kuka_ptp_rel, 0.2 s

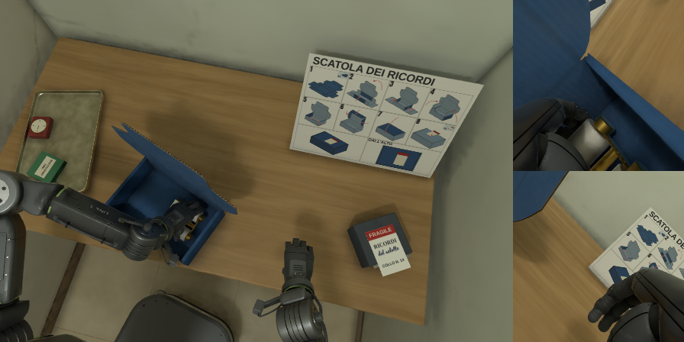R joints 64 74 -45 125 72 -67 30, 492 -254 913, 19 7 -98, 92 34 21, 26, tips 12 20 105, 18 58 105, 3 59 105, -11 59 102, -23 61 92. L joints 110 30 -112 123 59 -66 91, 468 30 807, 0 0 -100, -98 21 0, 81, tips 12 10 103, 17 -94 100, 4 -92 104, -11 -91 102, -23 -86 87. Torso joints 532. Base. Camera 384 -226 1769, 30 15 -94, 43 -90 -1

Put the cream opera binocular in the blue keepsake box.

R: PTP_REL {A1 0.02, A2 0.05, A3 0.02, A4 0.09, A5 0.01, A6 -0.01, A7 0.05}
R: GRIP(25.7)
L: PTP_REL {A1 0.01, A2 0.04, A3 0.03, A4 0.10, A5 -0.03, A6 -0.06, A7 0.05}
L: SET_thumb({thumb_x 0.4, thumb_y 9.4, thumb_z -1.6})
L: SET_index({index_x -0.1, index_y -5.8, index_z -2.2})
L: SET_middle({middle_x -0.5, middle_y -6.8, middle_z -1.6})
L: SET_ring({ring_x -0.1, ring_y -3.8, ring_z -1.1})
